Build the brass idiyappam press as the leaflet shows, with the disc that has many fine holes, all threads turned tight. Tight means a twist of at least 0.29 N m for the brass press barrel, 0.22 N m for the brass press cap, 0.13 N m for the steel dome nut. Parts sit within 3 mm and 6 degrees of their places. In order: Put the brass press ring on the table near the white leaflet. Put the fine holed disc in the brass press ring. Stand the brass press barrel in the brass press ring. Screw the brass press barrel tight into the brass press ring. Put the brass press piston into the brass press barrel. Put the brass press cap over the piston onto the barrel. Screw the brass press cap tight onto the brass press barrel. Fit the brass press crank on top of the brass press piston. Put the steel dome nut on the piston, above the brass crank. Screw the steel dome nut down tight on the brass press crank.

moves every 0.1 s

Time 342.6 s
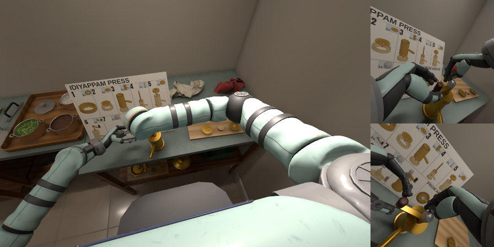C556 R465625330500600500492500600000t514547599i521544606m505542602e541581320 L449625322593534509510500401026t513480604i520442605m506441605e391608224 E487554

Rt499492504i498499500m501502502
R501499499t501504497i497491495m500496498
Rt503515488i495484491m499490494
Rt504518486i495484490m499490493
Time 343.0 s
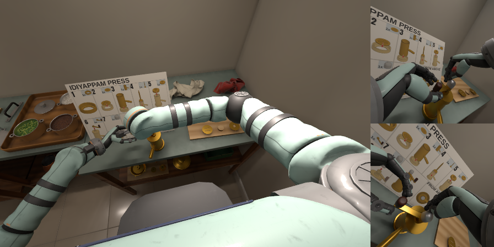C556 R465625330500600500492500600000t514549598i520541604m505539601e541581320 L449625322593534509510500401026t513480604i520442605m506441605e391608224 E487554

Rt503518487i495485492m499490494
Ri496487493m499493496
Ri496489494m499494497
R501498499t502511494i498492495m500497499 Lt500505500i500494500m499495500
R501497501t501504499i499496497m499501501 Lt500511500i500489500m499489500
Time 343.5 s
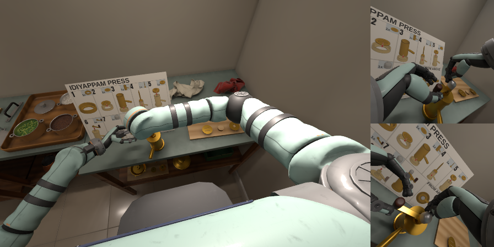C556 R465625331500600500492500600000t511548599i517537602m504535598e541581320 L449625322593534509510500401031t513482604i520439606m505438605e391608224 E487554

R501496502t500497503i502501499m500505503 Lt500511500i500489500m500489500
R501496502t500490505i504505502m500510505
R500496502t499488505i503504502m500510505
R500495503
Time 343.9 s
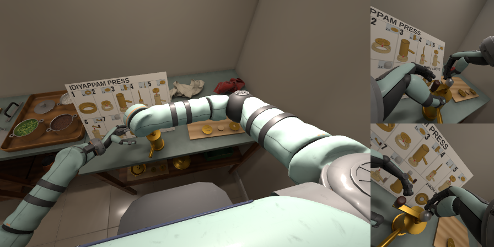C556 R465624332500600500492500600000t514548600i521541603m504540601e541580320 L449625322593534509510500401049t513491604i520430606m506429605e391608224 E487554

R500494503t497488504i501502501m500507503
R500494503
R500494503t497489504i501502501
R501493503
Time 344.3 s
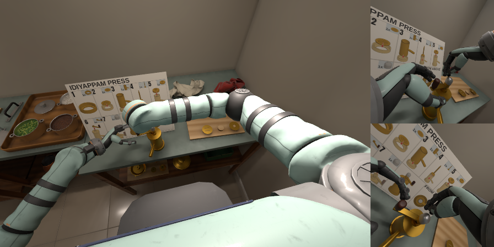C556 R464622334500600500492500600000t513547600i521541604m504542601e541579321 L449625322593534509510500401050t513492604i520430606m506429605e391608224 E487554

R501492502t496489503
R501491501i501502501
R501492500
hold
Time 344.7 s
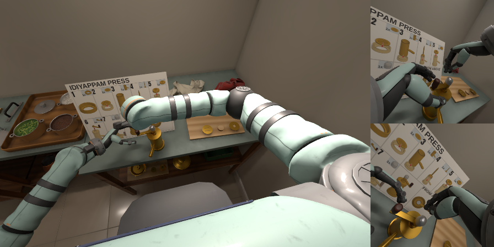C556 R464619335500600500492500600000t513546600i522542604m504542601e540577321 L449625322593534509510500401050t513492604i520430606m506429605e391608224 E487554

Ri501502501
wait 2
R502492499t496489504i502503501m499506503 L497498499
R503484498t496480505i503510502m500514504 L492498498
R504473497t496470505i503519502m499520504 L485498497
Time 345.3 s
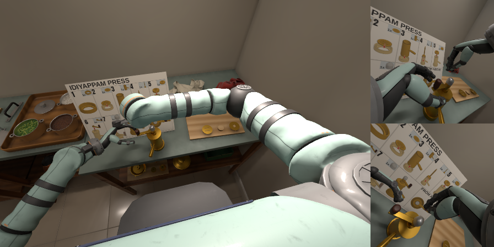C556 R464616334500600500492500600000t512540602i524545605m504546603e541576322 L447625322593534509510500400050t513492604i520430606m506429605e391607223 E487554

R506464497t497472502i499518500m500522501 L477497496
R506461497i498515499m501514500 L472494496
R505462497t501492500 L470491496
R505471497i498504500m501502500 L468487496
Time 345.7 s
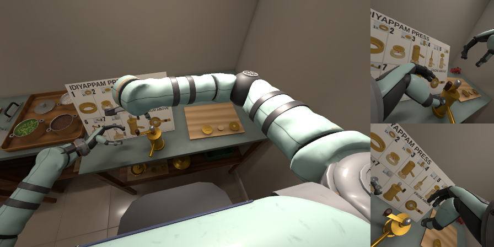C556 R466600333500600501492499600040t509513604i523565605m504567605e541566325 L435623320593534509510500401050t513492604i520430606m506429605e387604221 E487554

R504481498t502499500 L468484496
R502490499 L476486497
Ri499500500m500499500 L485490498
Rt501500500 L494494498
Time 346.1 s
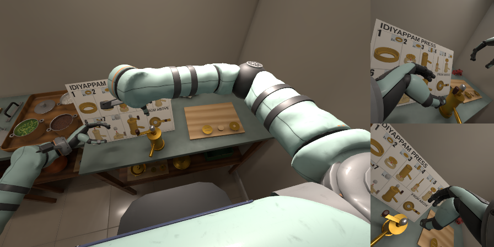C556 R467595333500600500492500600042t511512604i521566606m505567605e541561327 L424617319593534509510500401050t513492604i520430606m506429605e384600219 E487554

hold
R502498499t501501500i499500499m501499500
hold
Ri499500500
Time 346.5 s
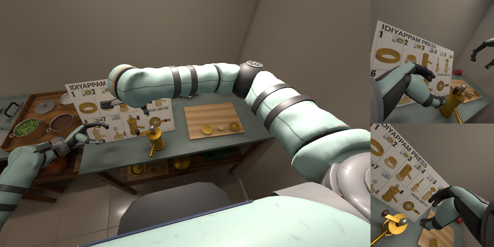C556 R467595333500600500492500600041t512513604i520566605m505566605e541561326 L423617319593534509510500400050t513492604i520430606m506429605e383600219 E487554

hold
hold
hold
hold
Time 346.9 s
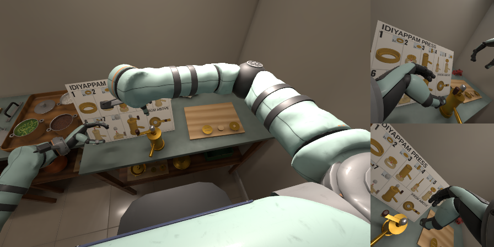C556 R467595333500600500492500600040t512513604i520566605m506566605e541561326 L423617319593534509510500401050t513492604i520430606m506429605e383600219 E487554

done
